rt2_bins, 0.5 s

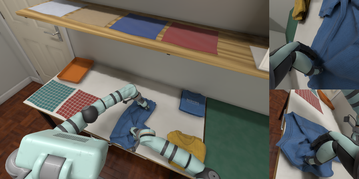R 464 -67 830, 1 0 -100, 61 79 0, 32, tips 13 17 105, 18 61 106, 4 62 105. L 702 -41 824, 34 0 -94, 16 99 6, 30, tips 13 -18 104, 17 -61 105, 4 -61 105. Base. Camera 127 -168 1641, 64 22 -74, 38 -92 5

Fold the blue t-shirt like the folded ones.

0 128 128 152 128 128 128 154 128 128 128 128 128 128 128 128 128 127 129 152 128 128 128 159 128 128 128 128 128 128 128 128 128 128 128 128
